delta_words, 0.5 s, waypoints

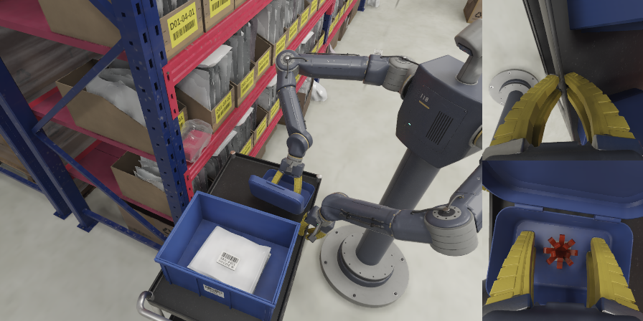R 175 1082 840, -25 84 -48, -89 1 46, 91. L 245 1103 668, -30 94 14, -86 -33 40, 6. Camera 1959, 0 72 69, 100 1 0

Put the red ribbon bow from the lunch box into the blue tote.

R down 11 near 1 tipaway 0 close 1 L up 1 away 1 cw 1 close 6
